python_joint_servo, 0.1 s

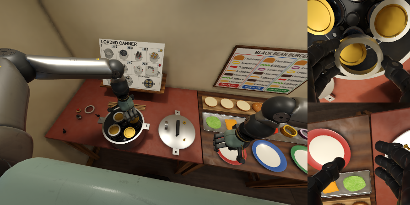R joints 106 64 -126 135 -69 -10 69, 355 -297 1008, 1 0 -100, 6 100 1, 45, tips 0 -30 145, 23 32 147, 0 32 147, -23 33 147. L joints 90 44 -108 108 -73 -4 19, 474 220 986, -3 -1 -100, 70 72 -3, 66, tips 0 42 145, 23 -35 146, 0 -42 146, -23 -35 146. Torso joints 876. Base. Camera 129 11 1594, 59 10 -80, 16 -99 0
right.servo_j([1.855, 1.123, -2.205, 2.350, -1.203, -0.182, 1.212])
right.gripper.move(0.045)
right.move_thumb(0.000, -0.030, 0.145)
right.move_index(0.023, 0.032, 0.147)
right.move_middle(0.000, 0.032, 0.147)
right.move_ring(-0.023, 0.033, 0.147)
left.servo_j([1.578, 0.766, -1.888, 1.885, -1.272, -0.064, 0.335])
left.gripper.move(0.066)
left.move_thumb(0.000, 0.042, 0.145)
left.move_index(0.023, -0.035, 0.146)
left.move_middle(0.000, -0.042, 0.146)
left.move_ring(-0.023, -0.035, 0.146)
torso.move(0.876)
base.move(0.000, 0.000, 0.000)

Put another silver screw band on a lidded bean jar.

right.servo_j([1.857, 1.124, -2.205, 2.354, -1.205, -0.182, 1.216])
right.move_index(0.023, 0.033, 0.147)
right.move_middle(0.000, 0.032, 0.146)
left.servo_j([1.556, 0.704, -1.862, 1.858, -1.272, -0.075, 0.456])
left.gripper.move(0.051)
left.move_thumb(0.000, 0.016, 0.140)
left.move_index(0.023, -0.021, 0.143)
left.move_middle(0.000, -0.025, 0.144)
left.move_ring(-0.023, -0.021, 0.144)
